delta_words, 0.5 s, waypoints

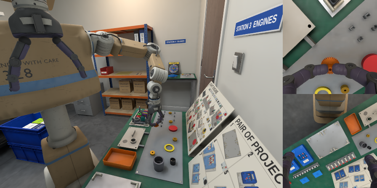R -227 59 319, 0 100 0, 75 0 66, 126, tips 0 -74 146, 0 74 147. L 57 442 653, 1 100 -1, 82 0 57, 4, tips 0 11 129, 0 -10 129. Base. Camera 1287, -2 34 94, 100 7 0

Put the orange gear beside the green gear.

R right 0 tipaway 0 L left 76 up 16 away 187 tipaway 0 close 4t500495498i500508496
